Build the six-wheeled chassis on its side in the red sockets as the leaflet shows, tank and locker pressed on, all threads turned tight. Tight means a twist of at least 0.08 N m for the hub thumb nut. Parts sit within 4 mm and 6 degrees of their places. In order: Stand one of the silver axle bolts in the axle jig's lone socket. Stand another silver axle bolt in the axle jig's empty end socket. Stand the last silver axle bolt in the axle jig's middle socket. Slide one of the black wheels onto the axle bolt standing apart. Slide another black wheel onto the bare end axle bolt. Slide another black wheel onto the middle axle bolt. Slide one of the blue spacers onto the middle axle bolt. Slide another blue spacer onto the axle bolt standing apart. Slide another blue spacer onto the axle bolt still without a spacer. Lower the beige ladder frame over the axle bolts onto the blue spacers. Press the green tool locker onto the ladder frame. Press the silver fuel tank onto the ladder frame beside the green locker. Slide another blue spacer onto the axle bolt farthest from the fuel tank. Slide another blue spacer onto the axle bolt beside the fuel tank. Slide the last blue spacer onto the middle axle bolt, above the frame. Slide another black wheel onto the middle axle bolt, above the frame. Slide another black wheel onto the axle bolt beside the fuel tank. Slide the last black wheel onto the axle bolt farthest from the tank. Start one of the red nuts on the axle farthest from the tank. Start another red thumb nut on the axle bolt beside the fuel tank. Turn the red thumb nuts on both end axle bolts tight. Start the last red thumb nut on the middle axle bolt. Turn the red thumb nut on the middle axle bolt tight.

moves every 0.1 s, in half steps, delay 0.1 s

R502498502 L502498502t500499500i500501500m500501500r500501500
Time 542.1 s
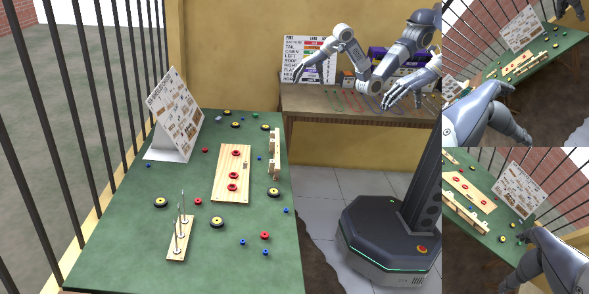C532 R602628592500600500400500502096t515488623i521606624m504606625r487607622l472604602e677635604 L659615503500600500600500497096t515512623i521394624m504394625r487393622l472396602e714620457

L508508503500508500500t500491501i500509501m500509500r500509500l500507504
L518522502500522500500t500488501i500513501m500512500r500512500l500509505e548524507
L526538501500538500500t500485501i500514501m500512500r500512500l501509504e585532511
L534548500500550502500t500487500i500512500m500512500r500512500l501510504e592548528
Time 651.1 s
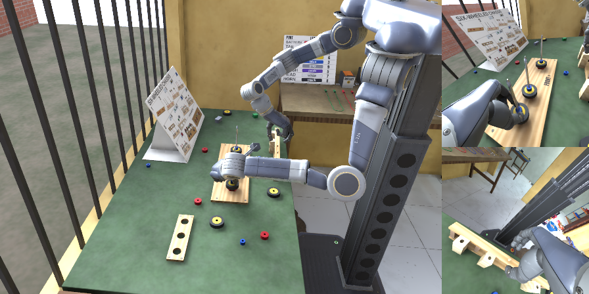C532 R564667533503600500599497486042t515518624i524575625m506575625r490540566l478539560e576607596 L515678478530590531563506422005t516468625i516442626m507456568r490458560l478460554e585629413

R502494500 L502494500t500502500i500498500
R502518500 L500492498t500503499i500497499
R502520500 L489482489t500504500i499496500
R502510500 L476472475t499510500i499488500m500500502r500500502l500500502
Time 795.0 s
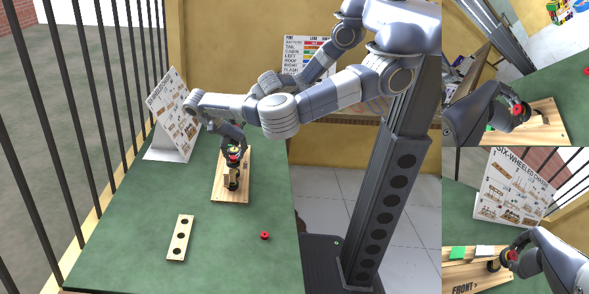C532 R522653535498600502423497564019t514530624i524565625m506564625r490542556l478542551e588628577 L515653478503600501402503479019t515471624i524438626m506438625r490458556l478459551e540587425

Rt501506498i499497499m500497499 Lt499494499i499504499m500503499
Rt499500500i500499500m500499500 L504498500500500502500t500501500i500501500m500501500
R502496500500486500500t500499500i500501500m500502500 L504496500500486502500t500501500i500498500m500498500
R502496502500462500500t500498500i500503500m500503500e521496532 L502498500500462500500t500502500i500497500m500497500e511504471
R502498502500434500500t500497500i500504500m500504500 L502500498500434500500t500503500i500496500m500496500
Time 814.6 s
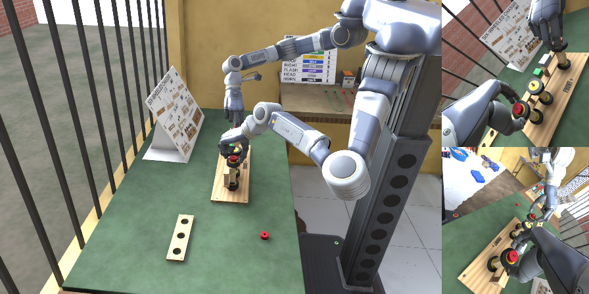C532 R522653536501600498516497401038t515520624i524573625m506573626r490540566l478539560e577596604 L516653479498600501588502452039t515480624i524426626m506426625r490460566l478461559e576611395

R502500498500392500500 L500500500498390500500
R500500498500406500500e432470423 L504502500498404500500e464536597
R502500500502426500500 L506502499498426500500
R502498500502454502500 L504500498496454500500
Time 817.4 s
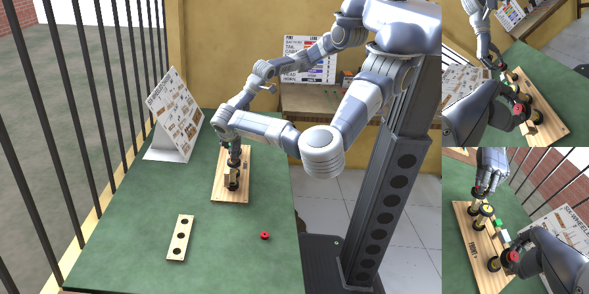C532 R522654535498600498410497457018t510531623i524562625m506565625r490542556l478542551e599611606 L516654478501600502478502402018t520471624i524437626m506439624r490459557l478459551e559594397

Lt491484495r500498499l500499500
R502498500502502500500
hold
Rt510516495 Lt490485495
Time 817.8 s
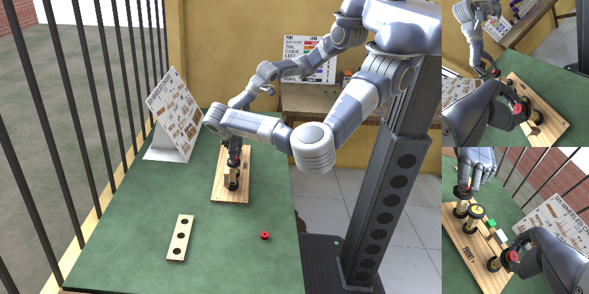C532 R522654535498600499405497470018t510530624i524562625m506565625r490543556l478542551e599615603 L516653478501600502465503406017t521470624i524437626m506438625r490457556l478458551e556594400

R502498500500504500500 L502498500500504502500
R502498500500514500500 L502498500500514502500t489485495
R502498500500524500500 L502498500500524500500
R502498502500528500500t510516495 L502498500500528500500
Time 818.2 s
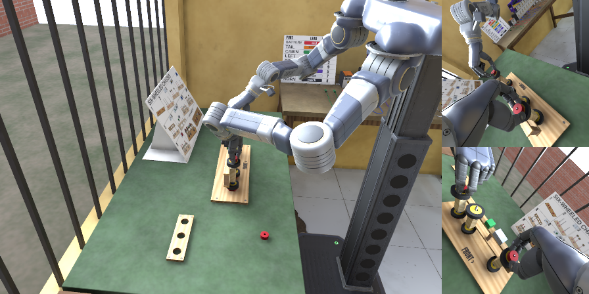C532 R522653535498600499403497474018t512531624i524562625m506565625r490543556l478542551e599616602 L516653478501600502461502408017t520470624i524437626m506438625r490457556l478458551e555594401

R502498502500526500500 L504498500500526500500e478490522
R502498500502516500500 L504498500500516500500
hold
hold
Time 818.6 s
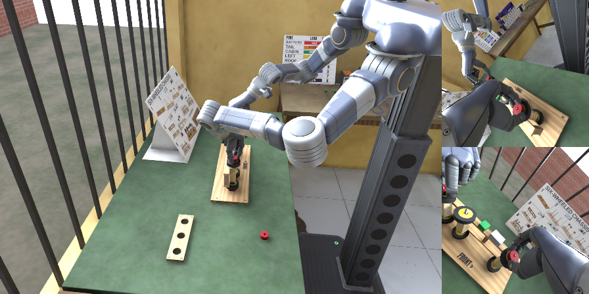C532 R522653535498600500400498491018t515531624i524562625m506565625r490543556l478542551e598620598 L516653478501600502447503415018t518470624i524437626m506438625r490457556l478458551e552593404

Rt505515496m500490496 L502500500500514500500
L502500500500526500500
L502498500500530500500
L502498500500526500500
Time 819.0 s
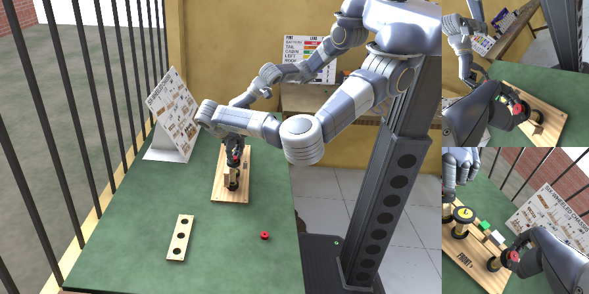C532 R522653535498600500400498491017t516531624i524562625m506565625r490543556l478542551e598620598 L516653478502600502439503421018t518470624i524437626m506438625r490457556l478458551e550592407

L504498500500516500500
hold
hold
hold
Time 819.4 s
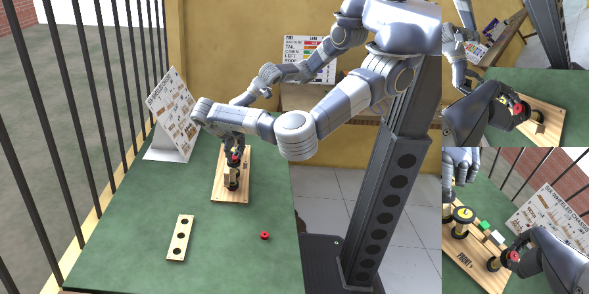C532 R522653535498600500400498491017t516531624i524562625m506565625r490543556l478542551e598620598 L516653479502600502430503429018t517470624i524437626m506438625r490457556l478458551e548592410

hold
hold
hold
Rt504514496
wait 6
Rt502511497i499496499m500492497 Lt494488496i500508498m500504499
R502496500t501504499i500499500m500497499 L502496500t498496499i500503500m500501500
R502494500t500499500i500501500m500501500 Lt500501500i500499500m500499500
R502492504t500498500i500502500m500502500 L502492500t500502500i499497500m500498500
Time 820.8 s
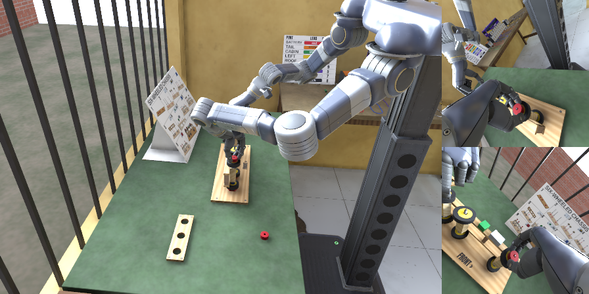C532 R522653535498600500400498491018t515531624i524562625m506566626r490543556l478542551e598620598 L516653478502600502430503429019t516471624i525437626m506437626r490457556l478458551e548592410

R502482518t501497500i500503500m500503500e503486514 L504474498t500503500i499496500m500497500e494482497
R502474536500498500500t500496500i500504500m500504500e509478525 L507460491500498500500t500504500i499496500m500496500
R506476557500492500500t500488500i500512500m500511500r500498503l500498504e530474537 L518470462498482500500t499511500i500488499m500489499r500502504l501502502
R513486574500484500500t500482500i499518500m500516499r500496505l500499503e554468546 L531490431500466500500t499509500i500490499r500501503l500501503
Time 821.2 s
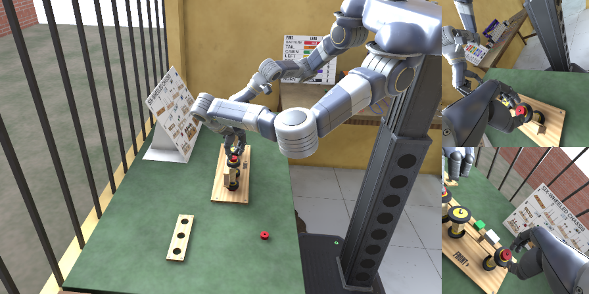C532 R521650540498600500400498491026t516527624i525566625m506569626r490543556l478542551e599617601 L516648478502600502430503429026t517474624i523433626m506433626r490457556l478458551e548589408

R526514583500472498500t500485500i499515500r500499505l501498506e577462550 L540510408500456500500m500493500r500502507l501502506
R536540584500462496500m500506500r500500503l501499504e583454549 L545524396500450500500r500501504
R534546578500462498500r500500502l500500503 L547530392500448500500r500500504l500500502
R529542567500466498500r500500502l500500502 L545530392500448500500i500501500r500500502l500500502
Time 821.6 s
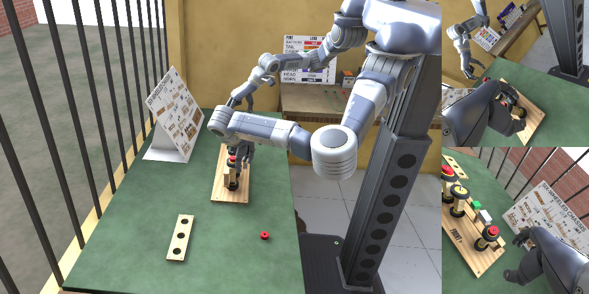C532 R526653557499600500404499471059t515510624i524584625m506585625r490541561l479539557e615608611 L524650459501600502456502410045t516483624i523423625m506424625r490459562l479461557e568591388

R521530550500474498500r500500502 L543532392500448500500r500500502e633514453
R515518534500484500500r500500502 L543534396500450500500r500500502e628508469
R509510515500492500500r500500502l501500501 L539544410500458500500r500500502l500500501e608516489
Rr500500502 L532558427500466500500r500501501e582524504
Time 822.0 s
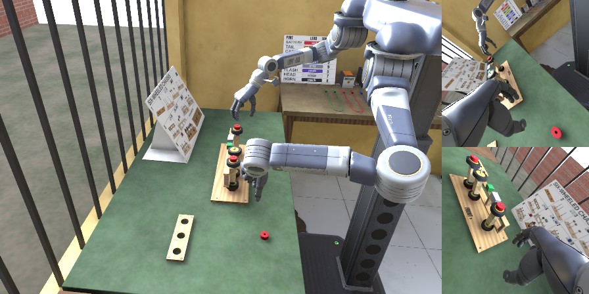C532 R531660569500600500412500452060t515509624i524584625m506584626r490541564l478539559e623601616 L533657435500600503495503400045t516483624i523424625m506423625r490459565l479461558e598596377

L521574450498476500500e549530513
L513584471498486500500e520534518
L505574488
L502556496
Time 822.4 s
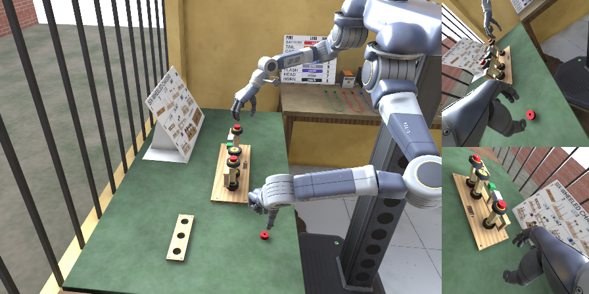C532 R531660569500600500413500451060t515509624i524584625m506584626r490541566l479539559e623601616 L538673423499600503515503401045t516483624i523424625m506423625r490460566l478461559e611602380

R502498500 L502532500500500500500
L502512500
hold
hold
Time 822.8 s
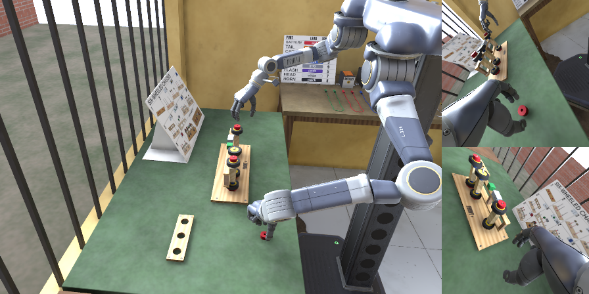C532 R531660569500600500413500451060t515509624i524584625m506584626r490541566l479539559e623601616 L538682423499600503515503401045t516483624i523424625m506423625r490460566l478461559e610606382

hold
L502508502t499495500i500505500m500505500
L502518502
L502522500t500495500i500505500m500505500
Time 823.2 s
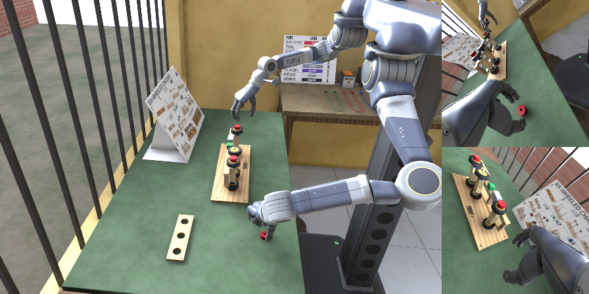C532 R531660569500600500413500451060t515509624i524584625m506584626r490541566l479539559e623601616 L539683423499600503515503401040t515481624i523427625m506426625r490460566l478461559e610607382

L502520500t500496500i500505500m500505500
L502512500t500496500i500505500m500505500
L502504500t500496500i500505500m500505500
Lt500495500i500505500m500505500
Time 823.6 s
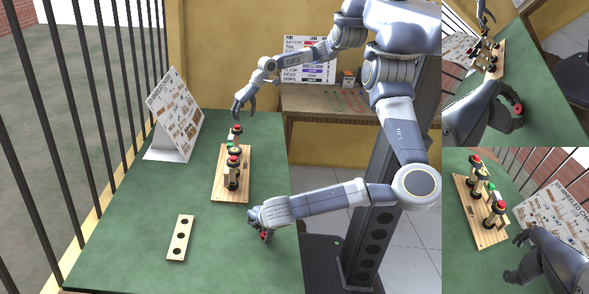C532 R531660569500600500413500451060t515509624i524584625m506584626r490541566l479539559e623601616 L539687423499600503515503401028t515476624i523433625m506432625r490460566l478461559e610609384

Lt500495500i500505500m501505500
Lt500495500i500505500m501505500
Lt500500499i500501500m500506500
Lt500495499i500502499m500502499
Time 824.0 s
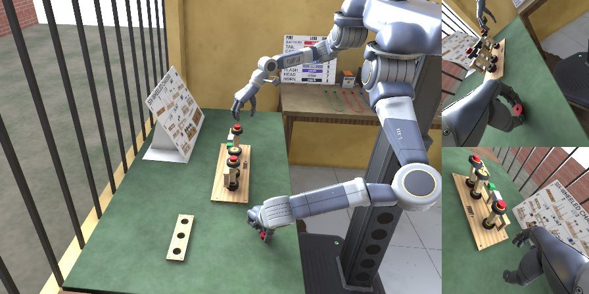C532 R531660569500600500413500451060t515509624i524584625m506584626r490541566l479539559e623601616 L539687423499600503515503401021t515473625i524437626m507437626r490460566l478461559e610609384

Lt501490498i499503499m499502498r500500498l501500499
L502496500t501489498r500500497l501500497
L502478504500496500500i499504499m500503498r500500497
L499458510500490500500i500506498m500505498r500500497l501500497e509480487
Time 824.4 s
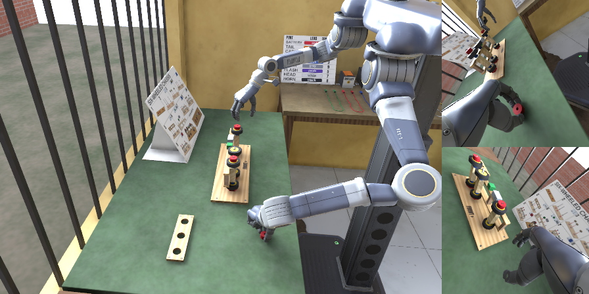C532 R531660569500600500413500451060t515509624i524584625m506584626r490541566l479539559e623601616 L539686423500600503516503401020t515472624i523437626m506437625r490460564l479461557e610609384

L493438531500472500500r500500497e522476486
L487424553500452500500r500500497l500500498e531478489
L485420563500444500500
L485418565500444500500t500489497r500499497l500500498
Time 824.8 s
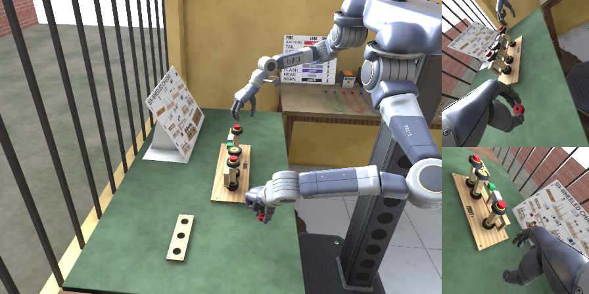C532 R531660569500600500413500451060t515509624i524584625m506584626r490541566l479539559e623601616 L536672431499600502541502409019t515472625i524438625m506438625r490460560l479461554e614604381

L485418565500444500500t501488497i499506499m500505499l500499498e506504503
L483420565502442500500m500505498e494530517
L483422567502440500500t501488497i498507498m500506498r499499498l500499499e475548528
L483424571500440500500l500499499
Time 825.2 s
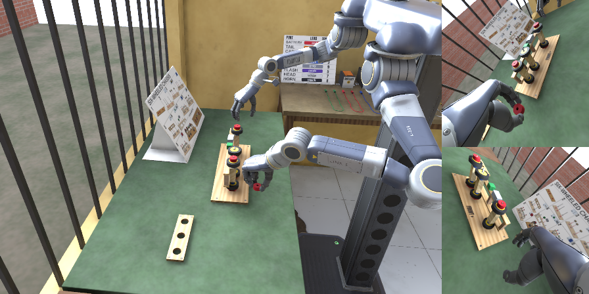C532 R531660569500600500413500451060t515509624i524584625m506584626r490541566l479539559e623601616 L532654446498600501576502435019t515471624i524437626m506438625r490459558l479460552e616605382

L478434574500438500500
L476450576500438502500r500498499l500499499e395578584
L478470574500442502500e395570598
L483486571500450500500e402546594
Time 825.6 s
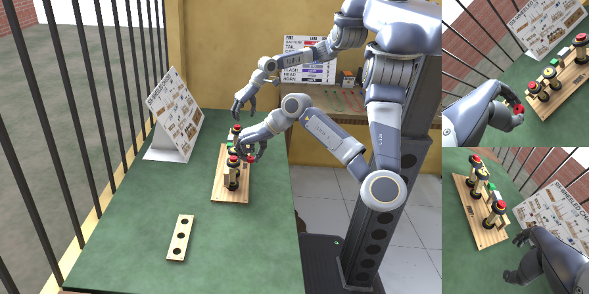C532 R531660569500600500413500451060t515509624i524584625m506584626r490541566l479539559e623601616 L527640463497600501597503475019t515472624i523438626m506438625r490458556l478458551e599620394

L483496569498454498500e402524588
L483506571498454498500e406510589
L482514577500454500500e414500590
L480518580500452502500e420492596
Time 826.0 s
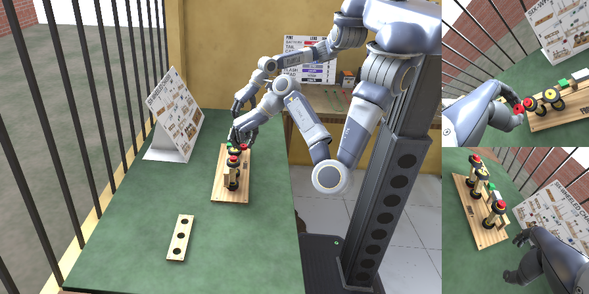C532 R531660570500600500413500451060t515509624i524584625m506584626r490541566l479539559e623601616 L523640478498600499599502512019t515472624i523438626m506438625r490457556l478458551e578627415

L477518584500450502500e427484605
L482520575500458502500e448484593
L491528547500474502500e478494556
L498526520502488500500
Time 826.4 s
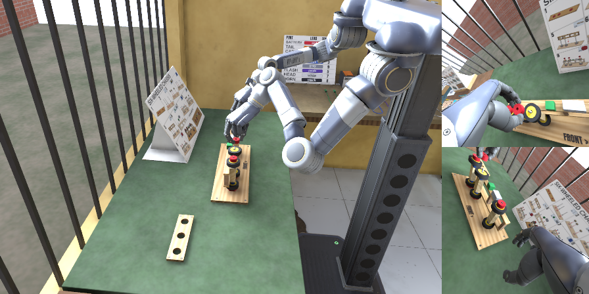C532 R531660570500600500413500451060t515509624i524584625m506584626r490541566l479539559e623601616 L518645495498600498590503544019t515472624i523438626m506438625r490457556l478458551e562624436

L502514504
L502506498
hold
hold
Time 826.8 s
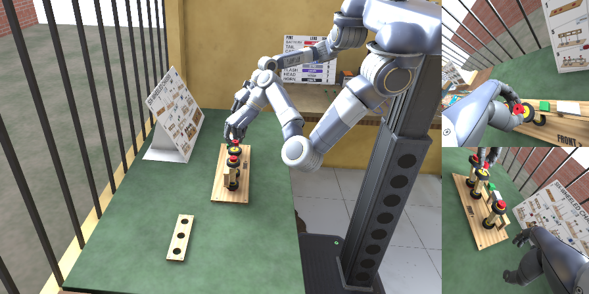C532 R531660569500600500413500451060t515509624i524584625m506584626r490541566l479539559e623601616 L518648496498600499588503547019t515472624i523438626m506438625r490457556l478458551e562624439

hold
hold
L500500498
L500508498
L502514498
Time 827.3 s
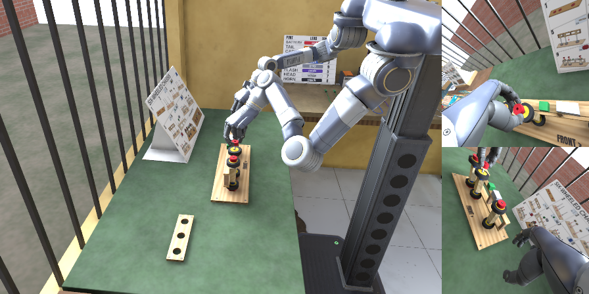C532 R531660570500600500413500451060t515509624i524584625m506584626r490541566l479539559e623601616 L517649497498600499588503547019t515472624i523438626m506438625r490457556l478458551e562625439

L502514496
L502512496
L502510498
L502508498
